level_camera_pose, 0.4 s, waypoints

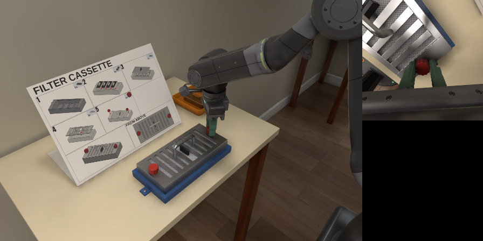R 95 576 717, 0 100 0, -14 0 99, 25. Base. Camera 1496, 0 60 80, 100 0 0
R524644429500600500486500599025 B500500500

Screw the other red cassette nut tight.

R524644429500600500567500575015
